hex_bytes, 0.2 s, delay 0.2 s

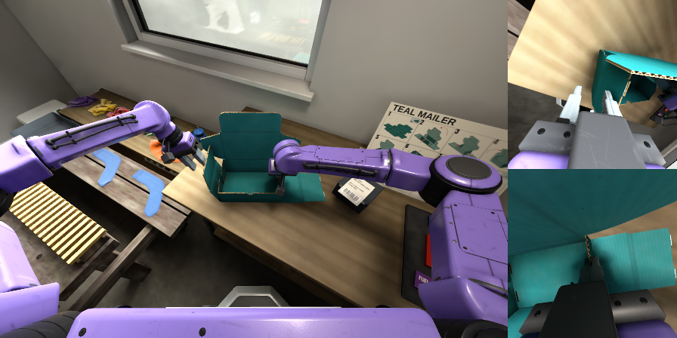R 98 574 423, 0 92 39, 100 0 -2, 2. L -191 497 409, 38 93 -1, 93 -38 -2, 40. Base. Head 0 52. Camera 634, 0 79 62, 100 0 0

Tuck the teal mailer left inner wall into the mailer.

800800800800800800FFF7F58CD9188128048012AF800800800800800
